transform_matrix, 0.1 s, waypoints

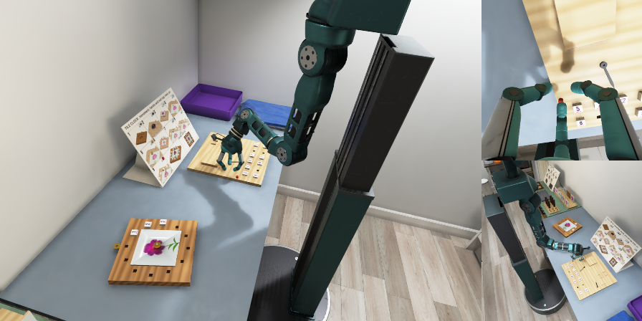R 342 -151 63, 1 1 -100, -72 -70 -1, 36, tips 0 -26 152, 23 13 153, -23 13 153. Base. Camera 148 841 857, 12 -79 -60, -97 -21 9
matrix: 0.697 -0.717 0.009 0.342 -0.717 -0.697 0.006 -0.151 0.002 -0.011 -1.000 0.063; gripper: 0.036; thumb: 0.000 -0.026 0.152; index: 0.023 0.013 0.153; middle: -0.023 0.013 0.153
base: 0.000 0.000 0.000

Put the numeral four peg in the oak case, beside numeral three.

matrix: 0.640 -0.768 0.003 0.303 -0.768 -0.640 -0.004 -0.243 0.005 0.000 -1.000 0.062
base: -0.001 0.000 0.000
